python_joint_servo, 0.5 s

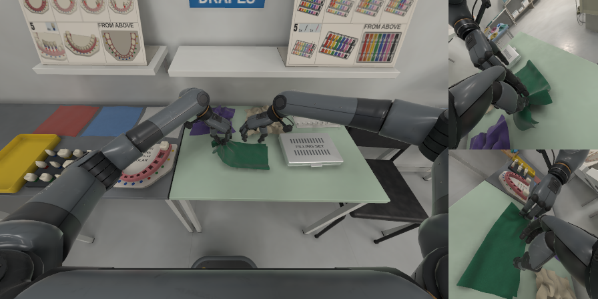R joints 72 61 -82 95 113 -42 -41, 590 -121 898, -1 0 -100, 24 97 0, 44, tips 16 17 123, 26 77 124, 6 77 125, -13 40 66. L joints 50 30 -45 81 84 -74 -51, 585 15 886, -1 0 -100, 10 100 0, 0, tips 18 -42 122, 24 -57 124, 6 -54 123, -14 -42 56. Torso joints 673. Base. Head 0 52. Camera 125 0 1421, 61 0 -79, 0 -100 0
right.servo_j([1.251, 1.062, -1.434, 1.658, 1.964, -0.736, -0.722])
right.gripper.move(0.044)
right.move_thumb(0.016, 0.017, 0.123)
right.move_index(0.026, 0.077, 0.124)
right.move_middle(0.006, 0.077, 0.125)
right.move_ring(-0.013, 0.040, 0.066)
left.servo_j([0.881, 0.523, -0.781, 1.414, 1.474, -1.298, -0.891])
left.gripper.move(0.000)
left.move_thumb(0.018, -0.042, 0.122)
left.move_index(0.024, -0.057, 0.124)
left.move_middle(0.006, -0.054, 0.123)
left.move_ring(-0.014, -0.042, 0.056)
torso.move(0.673)
base.move(0.000, 0.000, 0.000)
head.move(0.001, 0.909)

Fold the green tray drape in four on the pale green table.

right.move_thumb(0.016, 0.016, 0.123)
left.servo_j([0.875, 0.518, -0.785, 1.408, 1.469, -1.291, -0.896])
left.move_thumb(0.019, -0.052, 0.118)
left.move_index(0.023, -0.049, 0.121)
left.move_middle(0.006, -0.051, 0.121)
left.move_ring(-0.013, -0.042, 0.057)
